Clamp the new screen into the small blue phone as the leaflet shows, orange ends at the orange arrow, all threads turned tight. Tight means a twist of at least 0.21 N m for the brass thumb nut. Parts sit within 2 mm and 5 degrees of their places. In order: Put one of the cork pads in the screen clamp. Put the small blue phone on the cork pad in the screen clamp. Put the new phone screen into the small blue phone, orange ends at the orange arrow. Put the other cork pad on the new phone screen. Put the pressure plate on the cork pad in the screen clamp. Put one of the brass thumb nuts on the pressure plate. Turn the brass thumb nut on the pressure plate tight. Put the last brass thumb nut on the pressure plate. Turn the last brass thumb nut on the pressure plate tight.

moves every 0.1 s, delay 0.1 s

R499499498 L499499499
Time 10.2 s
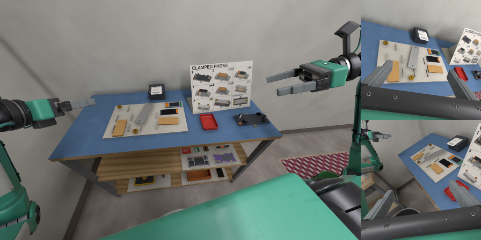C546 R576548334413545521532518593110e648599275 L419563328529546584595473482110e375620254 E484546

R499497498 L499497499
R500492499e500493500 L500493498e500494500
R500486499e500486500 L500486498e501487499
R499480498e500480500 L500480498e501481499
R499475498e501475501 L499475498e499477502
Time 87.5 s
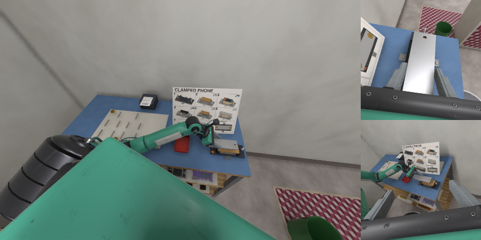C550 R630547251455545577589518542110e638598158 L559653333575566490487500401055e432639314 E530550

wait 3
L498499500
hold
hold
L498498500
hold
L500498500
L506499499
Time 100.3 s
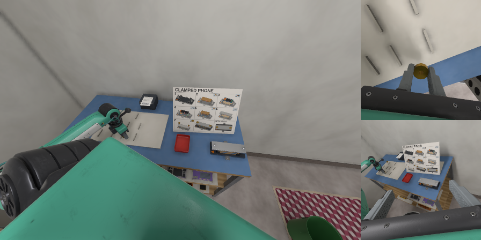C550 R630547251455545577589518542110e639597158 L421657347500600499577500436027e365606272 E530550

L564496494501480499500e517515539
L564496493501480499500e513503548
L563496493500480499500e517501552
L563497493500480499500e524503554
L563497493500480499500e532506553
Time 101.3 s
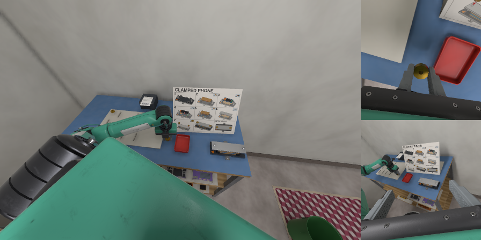C550 R630547251455545577589518542110e639597158 L487655339499600500600501504027e395617319 E530550

L564496492500480498500e558498540
L563496492500480499500e559493538
L562497492500480499500e561490534
L563497492500480499500e563490528
L563496492499480499500e564494519
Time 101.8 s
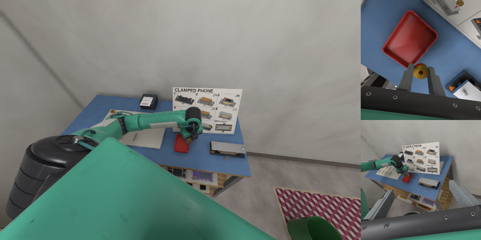C550 R630547251455545577589518542110e638598158 L519654335499600501592500539027e426616339 E530550

L562496492500480499500e564493513
L561496492500480499500e563498505
L561496492500480498500e563503496
L561496492500480499500
L561496492501481499500
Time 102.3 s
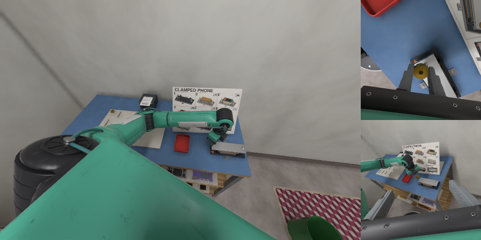C550 R630546251455545577589518542110e638597158 L552653332500600500572501570027e459614344 E530550

L560497492500481499500
L556498492500483499500
L551499494500486499500
L544501494501489499500
L538501496501491498500
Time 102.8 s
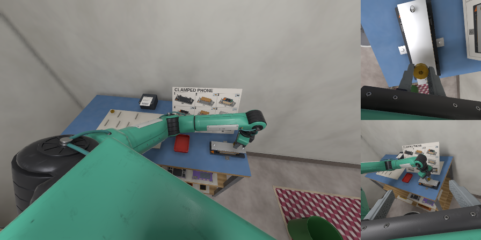C550 R630546251455545577589518542110e638597158 L582653328499600500548501588027e489612335 E530550

L531502496500494499500
L526503497500497499500
L519503498
L513502498
hold
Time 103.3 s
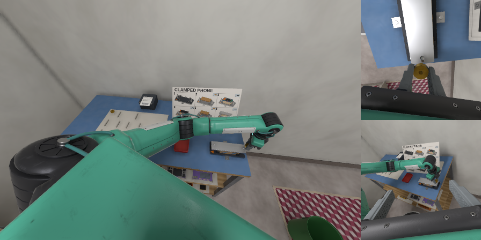C550 R629546251455545577589518542110e638597158 L597654327500600500541500591027e504608328 E530550

L500500499
hold
L499499500
hold
L497499500
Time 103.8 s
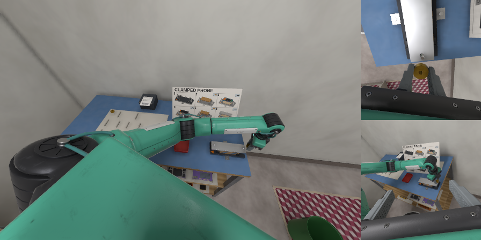C550 R629546251455545577589518542110e638597158 L598655327500600500541500591027e506608328 E530550

L495500501
L494501502
L494501502
L494502501500499500500
L494502501
